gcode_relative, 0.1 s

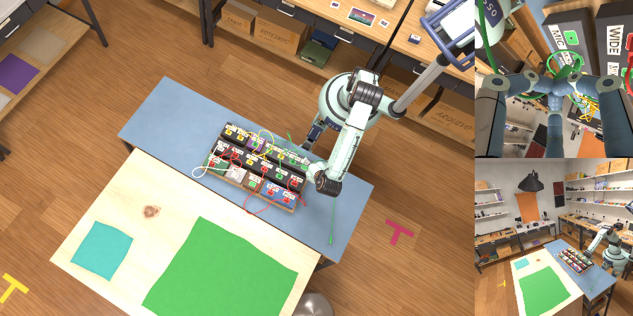R 413 -22 148, -51 -38 -77, 69 -72 -10, 0, tips 0 -8 133, 5 3 130, -8 7 134. Base. Camera 1089 -24 1626, -34 -18 -92, -51 86 2

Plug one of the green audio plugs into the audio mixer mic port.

G91 G1 X-4.7 Y-4.6 Z-7.7 A1.8 B3.8 C-0.6 S14.6
M100 (thumb) 0.0 -0.9 1.6
M100 (index) 0.5 0.1 1.6
M100 (middle) -0.5 0.5 1.5
